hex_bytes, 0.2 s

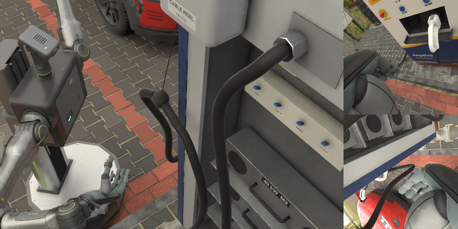R -193 1092 728, 26 -22 94, 38 92 11, 88, tips 18 3 148, 25 108 149, 5 109 149, -15 109 145, -33 111 128. L -230 1022 1558, 0 100 0, -98 0 18, 114, tips 18 13 147, 25 -124 148, 5 -124 149, -15 -125 145, -33 -123 122. Camera 2268, -1 75 66, 100 1 0

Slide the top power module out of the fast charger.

97B8AB7CAA4FAE4AC83BA800800800800800800800800800800800800800800800800800800800800800000800800800800800800800800800800800800800800800
